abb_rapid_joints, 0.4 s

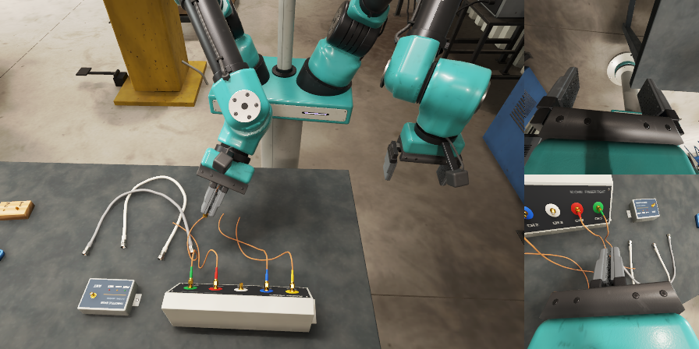R joints -21 46 94 87 -47 78, 692 -76 131, 69 -32 -65, -3 -91 42, 4. L joints -2 26 112 -29 46 22, 566 314 149, 0 0 -100, 0 -100 0, 94. Camera 1048 82 633, -67 -10 -74, -14 99 -1
T_ROB_R: MoveAbsJ [-20.9,45.7,94.4,87.2,-47.2,78.0], vmax, fine, tool0;
T_ROB_R: g_MoveTo 3.6;
T_ROB_L: MoveAbsJ [-1.5,26.1,112.2,-28.5,46.0,22.3], vmax, fine, tool0;
T_ROB_L: g_MoveTo 94.0;

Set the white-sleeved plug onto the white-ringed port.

T_ROB_R: MoveAbsJ [-17.9,51.6,76.6,118.4,-47.1,50.1], vmax, fine, tool0;
T_ROB_R: g_MoveTo 0.1;
